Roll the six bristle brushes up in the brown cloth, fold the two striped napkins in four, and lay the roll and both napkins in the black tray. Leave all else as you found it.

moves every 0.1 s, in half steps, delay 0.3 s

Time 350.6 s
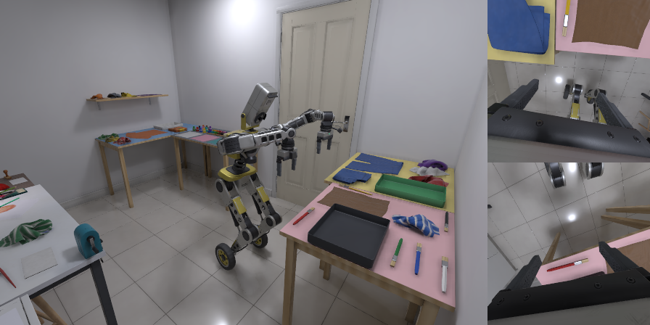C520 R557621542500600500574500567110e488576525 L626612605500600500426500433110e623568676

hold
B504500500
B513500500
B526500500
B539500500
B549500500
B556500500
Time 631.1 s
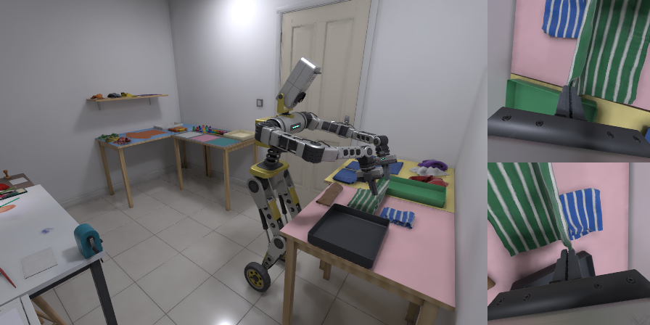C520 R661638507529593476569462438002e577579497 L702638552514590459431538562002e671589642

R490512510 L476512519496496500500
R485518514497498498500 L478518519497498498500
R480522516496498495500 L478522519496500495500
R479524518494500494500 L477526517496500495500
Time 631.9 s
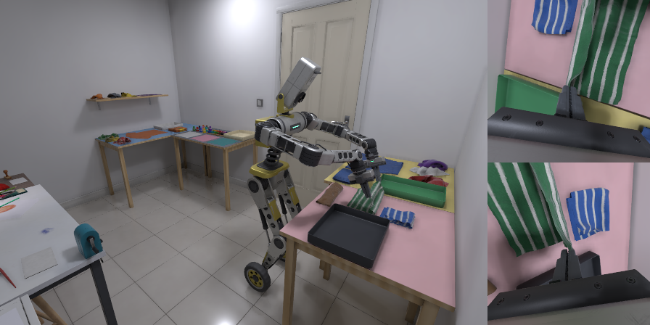C520 R655645513535589471569455443002e573583495 L693645560519587455431545557002e668591655

R482524515496500495500 L482524515496500495500
R484522512496500495500 L483522514496500495500
R484520512496500495500 L484520512497500496500
R484520512 L484520512497500496500
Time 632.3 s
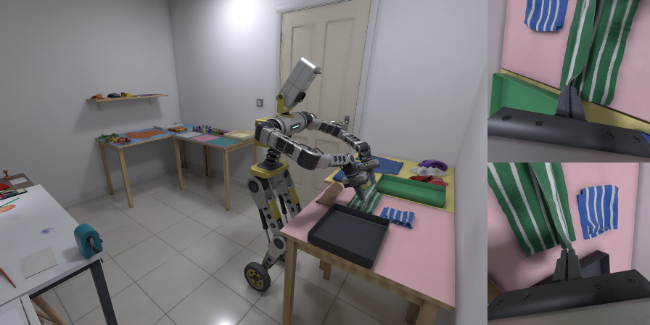C520 R650651516538587468567450445002e571586494 L689650563522585452433549555002e665593660

R485520510497500496500 L486522513497500496500
R487522511497500496500 L489520512497500496500
R487520511497500496500 L488520509496500495500
R489516512495500497500 L488518509
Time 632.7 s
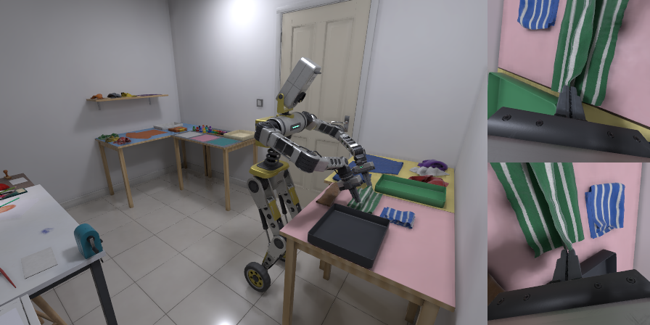C520 R647655519541585466565447446002e570589494 L685655566525583450434552554002e664594664

R488516509495500497500 L488516509497500496500
R491514508 L490514510497500496500
R492512507499500497500 L491512508497500496500
R491512508497500496500 L492510507
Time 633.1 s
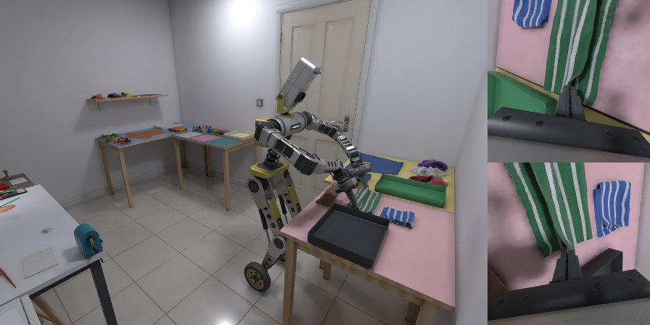C520 R644659521543583464564444447002e569592495 L683659568527581448436555553002e662595666

R490512506 L492510507498500499500
R492510507498500499500 L492510507497500498500
R495506504497500496500 L494508506497500496500
R498504503 L496504503
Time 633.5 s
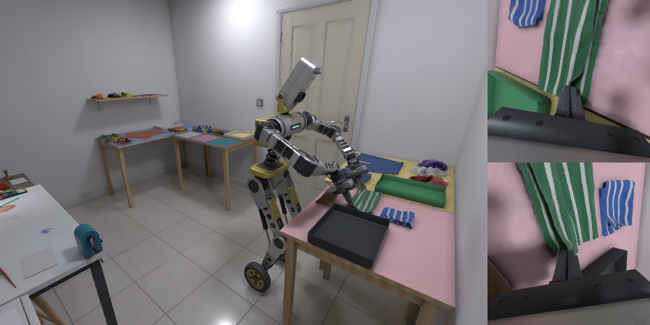C520 R642662523544582463563442448002e569594496 L681662570528580447437557552002e661596668

hold
hold
hold
R500500500500500500510 L500500500500500500510
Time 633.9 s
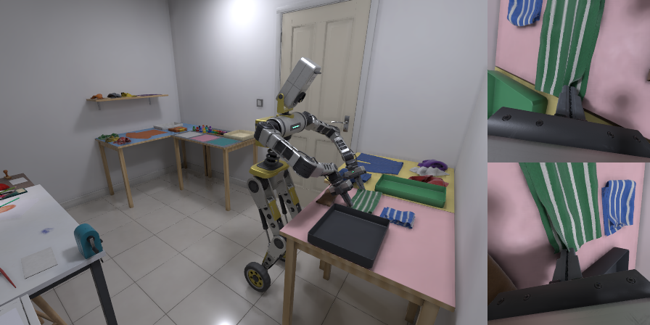C520 R641663523545581462562441448002e568595496 L680663571530579446438559552002e660596669

R500500500500500500506 L500500500500500500506
L500500500500500500503
R500500500500500500505
hold
hold
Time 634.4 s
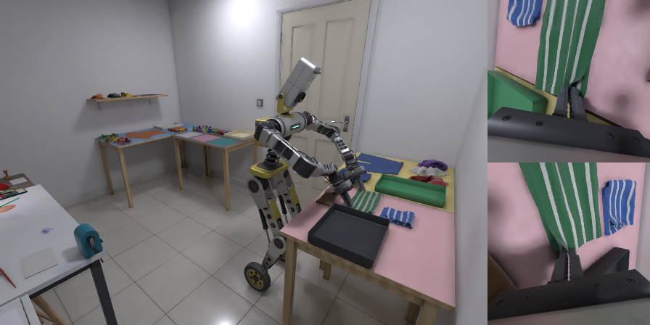C520 R641663523545581462562441448006e568595496 L680663571530579446438559552011e660596669

R500500500500500500506 L500500500500500500505
hold
R496498503 L499500502
R493498505 L494498506
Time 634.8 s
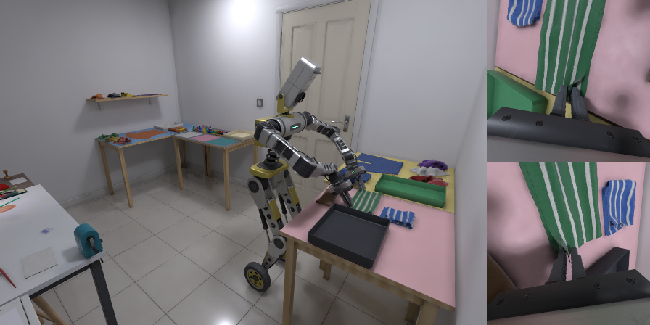C520 R641663523545581462562441448017e568595496 L680663571530579446438559552016e660596669

R488496509 L487496511
R482494515 L482494515
R480492516501500503500 L480492516
R479492518 L480490516501500503500
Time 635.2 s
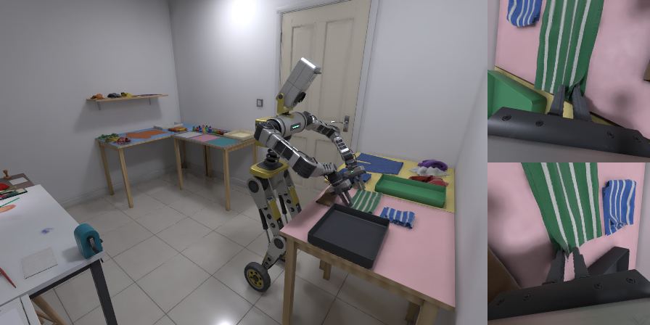C520 R640662525545581462562441448017e568595496 L678662572530579446438559552016e660596670

R481488517503500504500 L481488517503500504500
R482486515e502490497 L481486517503500504500
R484478512506500506500 L484480512506500506503
R483474509510500510500 L488476509508500509500
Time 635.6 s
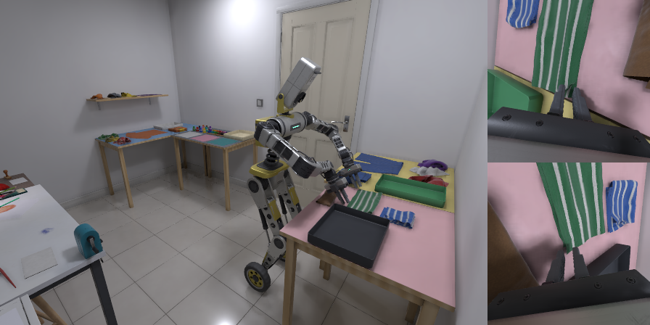C520 R635660528544582463563443448017e567595495 L674660576528580447437557552016e659593673

R482466504511500513504 L492468507509500512500
R480458503510500515500 L494462506509500512500
R482450499510500515500 L495454504510500510503
R482444495513500514500 L494448503510502510500
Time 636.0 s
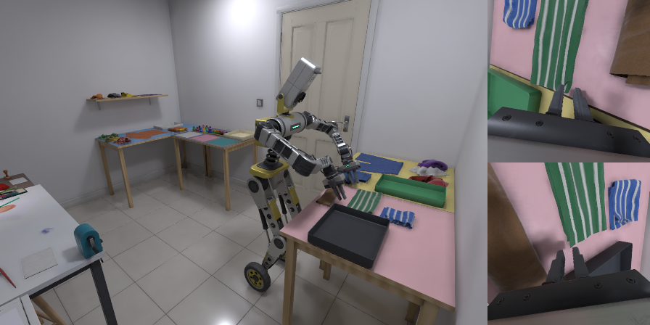C520 R631655530538587468567450445020e567591493 L671655578523584451433550555019e659589674

R484452496510500510500 L496456503507502508500
L499480502
R500496500 L500496500501500503500
hold
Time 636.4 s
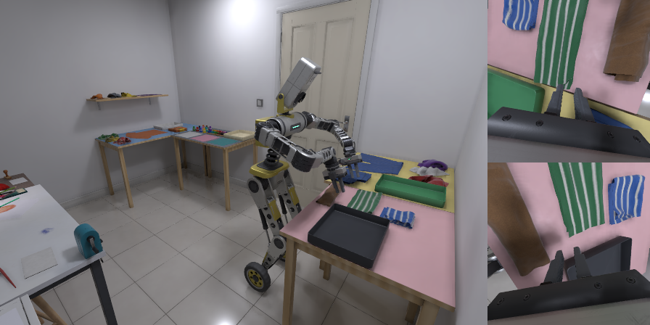C520 R627643530530592476571462441021e564584489 L670644579516589457430541559022e661585674

hold
hold
R488496489501500503500 L496498482503486504500e512510475
R475490475 L493494464506474510503
R472488468502500501500 L492490457505470512500
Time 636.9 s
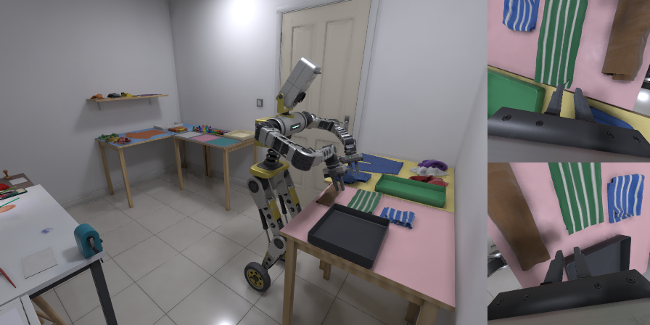C520 R627643530529593476571462441021e564584489 L670644579515589457430540559022e661585674

R473490471502500501500 L491492458505470512500
R472490473501500503500 L491494458507472513500
R472490473503500504500 L490496457507472513500
R475490472 L490496457505470512500
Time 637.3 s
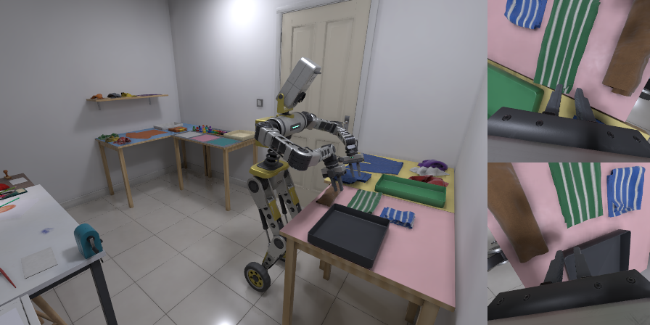C520 R622641524528593477572463440021e557582485 L668642571516591463417533546025e665591662

R475490472502500501500 L489498459505470512503
R474490474501500503500 L490498460505472512500
R472492473501500503500 L489500459505472512504
R472492473 L488500461507472513500
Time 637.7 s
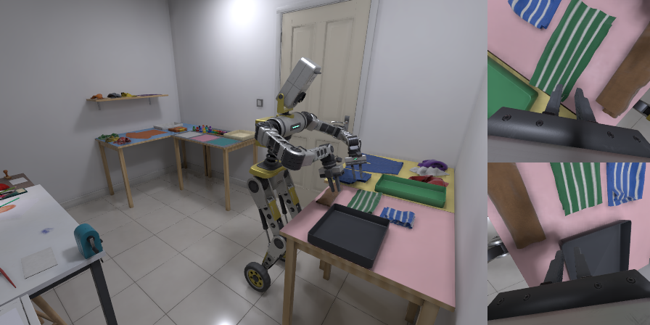C520 R616639518526594478572466440021e548580481 L666641562515594471406523527025e668596648

R475492472501500503500 L488500461507472513500
R476492473503500504500 L488500461505470512500
R474492474 L488500461505470512500
R474494474502500501500 L488502461504472509500
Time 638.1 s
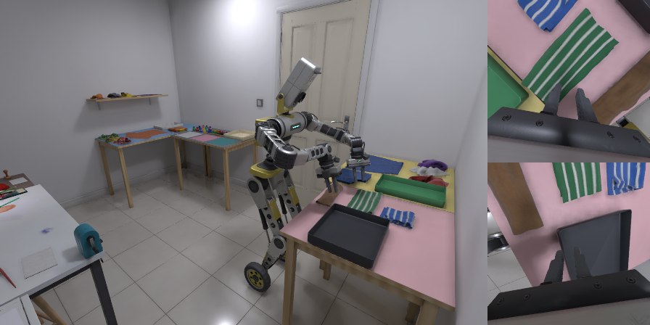C520 R610636512525594479573467440021e540578479 L664641553511597478401512507029e667599634

R474494474503500504500 L488504461504472505503
R474494474 L488508464505472503500
R475494475503500504500 L488510464507470504500
R475494475e466486499 L487514463506470506500
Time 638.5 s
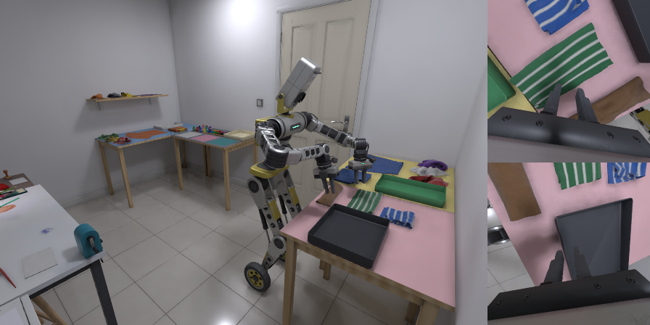C520 R605635506523595480573469439021e531576477 L661642544507598484401505484029e665600622

R476494473503500504500 L488518461504472505500
R475496475503500504500 L488520464505472503500
R475496475503500504500 L487522463505472503500
R475496475503500502500 L487524463505470503500
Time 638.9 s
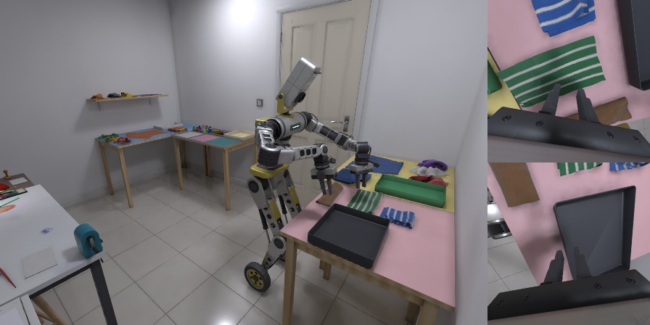C520 R599634501521596482574472439021e523573477 L658644536507599490407503463032e661602611

R475496475503502502500 L486526464504470505503
R474496476503502504500 L486528464504472505500
R475496475503500504500 L486530464504472505500
R475496475 L486530464504470505500
